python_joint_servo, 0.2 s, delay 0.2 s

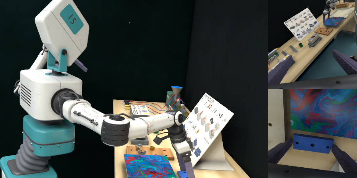R joints 96 89 -97 106 -104 75 -135, 447 -522 917, 31 -15 -94, 44 90 0, 128. L joints -4 68 62 112 -48 100 -40, 314 341 1199, 42 -77 -48, -91 -35 -22, 128. Torso joints 341. Base. Camera -412 -1364 1493, 54 82 -19, 84 -54 8
right.servo_j([1.669, 1.556, -1.686, 1.848, -1.817, 1.301, -2.365])
right.gripper.move(0.128)
left.servo_j([-0.067, 1.185, 1.074, 1.961, -0.835, 1.740, -0.692])
left.gripper.move(0.128)
torso.move(0.341)
base.move(0.000, 0.000, 0.000)

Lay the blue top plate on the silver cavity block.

right.gripper.move(0.109)
